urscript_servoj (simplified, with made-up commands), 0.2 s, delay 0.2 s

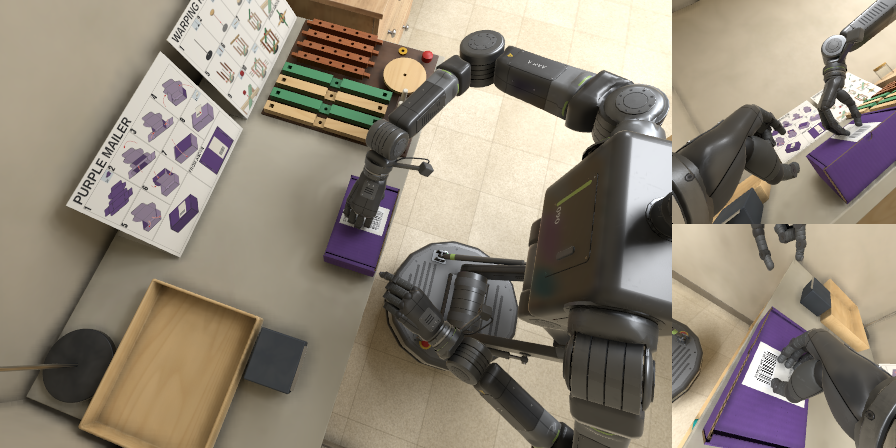R joints 67 34 -80 99 85 -55 -25, 422 -22 86, 0 0 -100, 10 99 0, 25, tips 16 26 124, 21 67 125, 4 66 125, -13 68 122, -27 71 110. L joints -34 29 -7 139 9 -6 10, 330 147 155, 74 -35 -57, -52 25 -82, 33, tips 15 -14 124, 15 -80 125, 7 -43 74, -10 -40 66, -21 -39 60. Torso joints 323. Base. Camera 403 314 999, 9 -30 -95, -95 -30 0
right: servoj([1.1683, 0.5928, -1.3922, 1.7303, 1.4770, -0.9625, -0.4431])
right: rq_move(188)
right: set_thumb([0.016, 0.026, 0.124])
right: set_index([0.021, 0.067, 0.125])
right: set_middle([0.004, 0.066, 0.125])
right: set_ring([-0.013, 0.068, 0.122])
right: set_little([-0.027, 0.071, 0.110])
left: servoj([-0.5981, 0.5118, -0.1165, 2.4344, 0.1550, -0.1004, 0.1781])
left: rq_move(168)
left: set_thumb([0.015, -0.014, 0.124])
left: set_index([0.015, -0.080, 0.125])
left: set_middle([0.007, -0.043, 0.074])
left: set_ring([-0.010, -0.040, 0.066])
left: set_little([-0.021, -0.039, 0.060])
set_torso([0.323])
set_base([0.000, 0.000, 0.0000])

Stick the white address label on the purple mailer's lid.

right: servoj([1.2059, 0.5376, -1.3513, 1.5814, 1.5584, -1.0184, -0.5516])
right: rq_move(181)
right: set_thumb([0.014, 0.025, 0.124])
right: set_index([0.020, 0.069, 0.125])
right: set_middle([0.003, 0.070, 0.126])
right: set_ring([-0.013, 0.069, 0.122])
left: servoj([-0.5964, 0.5148, -0.1166, 2.4334, 0.1564, -0.0984, 0.1792])
left: rq_move(169)
left: set_middle([0.006, -0.044, 0.074])
set_base([0.000, 0.000, 0.0004])
